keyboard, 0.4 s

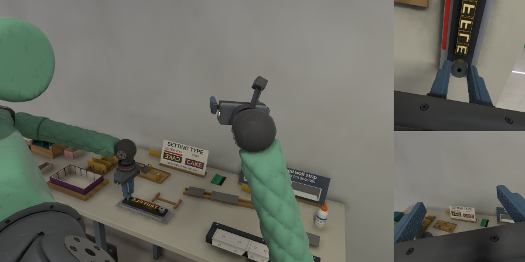R 114 267 747, -6 7 100, 100 5 5, 110. L -257 792 1028, 0 100 0, -47 1 -88, 26. Camera 859, 2 43 90, 100 -4 0

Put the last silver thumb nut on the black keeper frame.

L> a3 f7 w2 x26
